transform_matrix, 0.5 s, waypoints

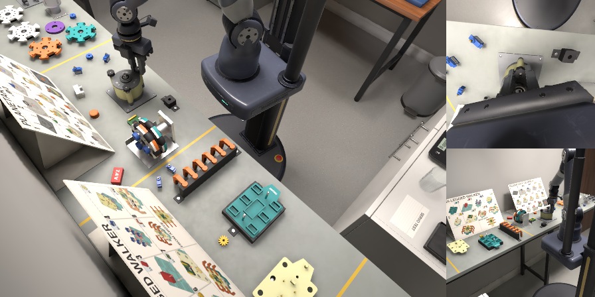R 381 -129 956, 0 0 -100, -50 87 0, 22. Base. Camera 627 627 1669, -35 -41 -84, -81 58 6
matrix: -0.867 -0.499 -0.001 0.381 -0.499 0.867 -0.004 -0.129 0.002 -0.003 -1.000 0.956; gripper: 0.022
base: 0.000 0.000 0.000

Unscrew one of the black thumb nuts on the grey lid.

matrix: -0.756 -0.655 0.000 0.381 -0.655 0.756 -0.004 -0.130 0.003 -0.003 -1.000 0.957; gripper: 0.000
base: 0.000 0.000 0.001
